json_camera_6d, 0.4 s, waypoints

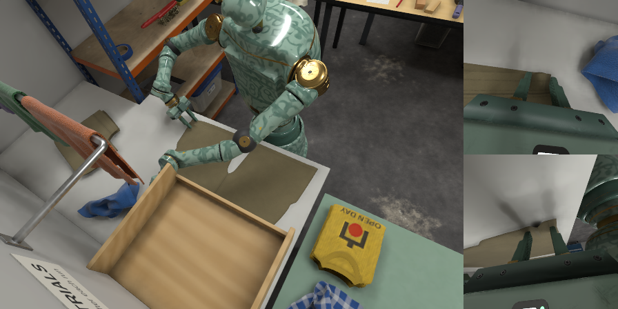R -191 -153 1281, 59 65 48, 53 -76 38, 37. L -294 211 1073, -32 88 34, -80 -44 39, 37. Base. Camera 999, -12 -52 -85
{"right": {"position": [-0.191, -0.153, 1.281], "rotation": [-0.616, -0.027, 0.787, 0.525, -0.759, 0.385], "gripper": 0.037}, "left": {"position": [-0.294, 0.211, 1.073], "rotation": [-0.501, 0.149, -0.853, -0.805, -0.443, 0.395], "gripper": 0.037}, "base": [0.000, 0.000, 0.000]}

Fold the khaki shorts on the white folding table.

{"right": {"position": [-0.195, -0.147, 1.280], "rotation": [-0.623, -0.035, 0.781, 0.526, -0.759, 0.385], "gripper": 0.024}, "left": {"position": [-0.289, 0.217, 1.073], "rotation": [-0.500, 0.151, -0.853, -0.806, -0.442, 0.394], "gripper": 0.024}, "base": [0.000, 0.000, 0.000]}
